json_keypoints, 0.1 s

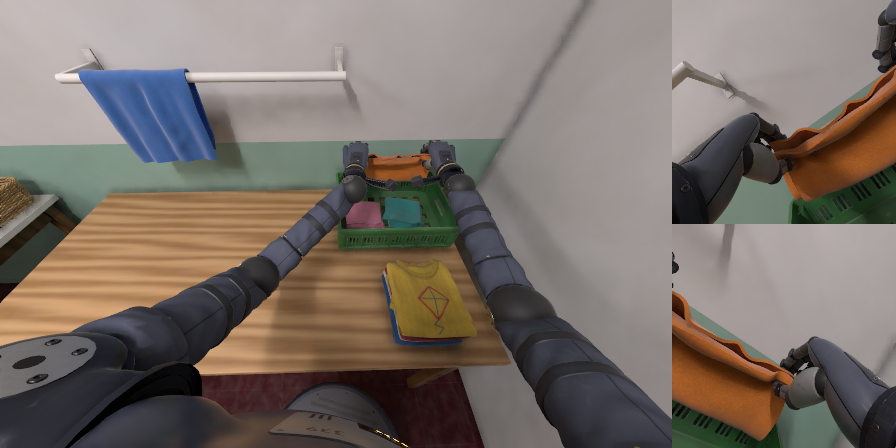R 849 -108 222, 74 21 -64, 62 16 77, 9, tips 17 36 123, 21 59 125, 4 61 124, -13 56 122, -27 58 109. L 791 98 221, 76 10 -64, -64 -8 -77, 8, tips 16 -38 123, 21 -60 125, 4 -62 124, -12 -57 122, -28 -60 109. Base. Head 14 48. Camera 127 19 635, 65 16 -74, 24 -97 0
{"right": {"points": [760.7, -133.1, 299.4, 840.1, -110.5, 211.1, 858.3, -105.7, 233.6], "thumb": [16.5, 35.7, 123.3], "index": [20.8, 59.3, 124.6], "middle": [3.5, 60.7, 124.4], "ring": [-12.6, 56.1, 121.9], "little": [-27.5, 57.6, 109.1]}, "left": {"points": [699.6, 86.1, 298.6, 781.9, 96.9, 210.8, 799.6, 99.2, 232.2], "thumb": [15.8, -38.2, 123.0], "index": [21.0, -60.4, 124.6], "middle": [3.6, -61.7, 124.1], "ring": [-12.2, -57.5, 121.8], "little": [-27.7, -59.6, 109.2]}, "base": [0.0, 0.0, 0.000], "head": [0.243, 0.839]}

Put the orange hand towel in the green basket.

{"right": {"points": [760.9, -133.1, 287.2, 843.2, -109.8, 202.4, 855.6, -106.5, 217.7], "thumb": [16.6, 45.2, 120.0], "index": [20.5, 54.2, 123.1], "middle": [3.8, 59.2, 123.7], "ring": [-12.6, 55.9, 121.8], "little": [-27.4, 57.5, 109.1]}, "left": {"points": [699.8, 86.0, 286.4, 784.6, 97.2, 201.6, 797.4, 98.9, 216.9], "thumb": [16.7, -46.6, 120.1], "index": [21.1, -55.8, 123.9], "middle": [3.7, -60.5, 123.6], "ring": [-12.2, -58.0, 121.8], "little": [-27.7, -59.6, 109.3]}, "head": [0.240, 0.839]}
